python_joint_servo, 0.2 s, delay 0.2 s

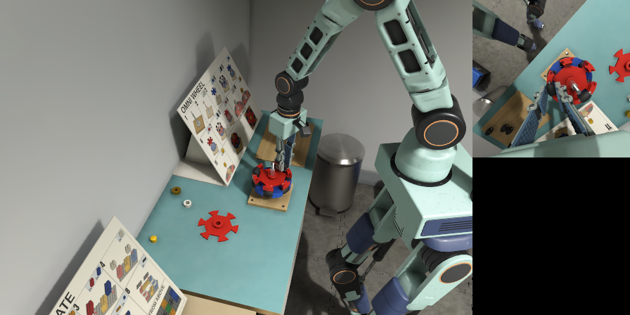R joints 18 28 -19 129 20 26 0, 332 -209 108, 0 0 -100, 80 61 0, 21. Torso joints 409. Base. Camera 603 796 996, -10 -76 -65, -99 12 0
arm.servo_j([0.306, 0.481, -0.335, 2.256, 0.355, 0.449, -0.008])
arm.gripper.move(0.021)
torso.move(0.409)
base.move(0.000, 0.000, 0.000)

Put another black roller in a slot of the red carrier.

arm.servo_j([0.315, 0.490, -0.326, 2.258, 0.363, 0.436, -0.016])
arm.gripper.move(0.000)
